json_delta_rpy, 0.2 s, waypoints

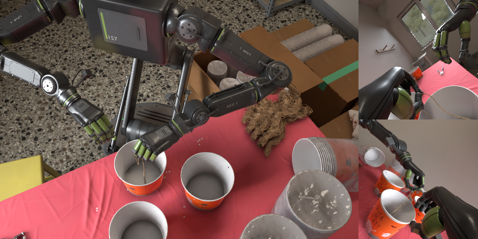R 410 50 208, 24 47 -85, 30 80 53, 30, tips 15 24 124, 21 69 125, 4 69 125, -12 70 121, -28 71 110. L 451 183 202, 44 -35 -82, -65 50 -57, 0, tips 18 -41 107, 19 -51 108, 7 -45 63, -11 -43 56, -22 -42 51. Camera 902 441 1154, -54 -16 -83, -30 95 1

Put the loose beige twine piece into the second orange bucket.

{"right": {"position": {"x": -0.2, "y": 0.2, "z": 0.1}, "rotation": {"roll": 0.1, "pitch": 0.0, "yaw": 0.6}, "thumb": {"thumb_x": 0.1, "thumb_y": -0.2, "thumb_z": -0.1}, "index": {"index_x": 0.0, "index_y": 0.2, "index_z": 0.5}, "middle": {"middle_x": 0.0, "middle_y": -0.5, "middle_z": 0.0}, "ring": {"ring_x": 0.0, "ring_y": 0.1, "ring_z": 0.0}, "little": {"little_x": 0.0, "little_y": 0.2, "little_z": 0.0}}, "left": {"position": {"x": -1.5, "y": -13.2, "z": -28.7}, "rotation": {"roll": 3.0, "pitch": 3.7, "yaw": 0.1}, "thumb": {"thumb_x": 1.0, "thumb_y": -5.3, "thumb_z": -2.8}, "index": {"index_x": 1.0, "index_y": 5.4, "index_z": -3.2}, "middle": {"middle_x": 0.0, "middle_y": 0.2, "middle_z": 0.6}, "ring": {"ring_x": -0.2, "ring_y": -0.3, "ring_z": -0.3}, "little": {"little_x": 0.7, "little_y": 0.8, "little_z": 0.3}}}
